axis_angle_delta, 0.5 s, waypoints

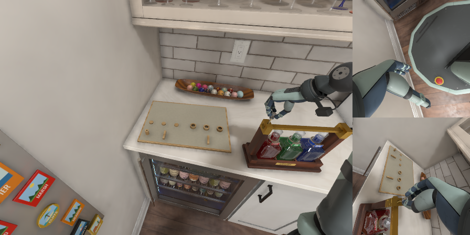R 417 -444 1190, 0 -4 -100, 86 51 -2, 8, tips 12 28 104, 18 48 105, 3 50 105, -10 44 102. L 27 188 481, -61 0 -79, -79 0 61, 81, tips 13 10 103, 18 -89 104, 3 -89 105, -11 -90 102. Base. Head -15 45. Camera 131 -23 1564, 68 -19 -71, -26 -96 0

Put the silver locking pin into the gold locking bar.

right position: -0.1 0.0 -2.3; gripper: 0.0; thumb: 0.0 1.0 -0.3; index: -0.1 -0.5 -0.2; middle: 0.1 -0.6 -0.3; ring: 0.0 0.0 0.0
left position: 0.0 0.0 0.0; rotation: -0.95 0.32 0.00 0.1
base: 0.0 0.0 0.0
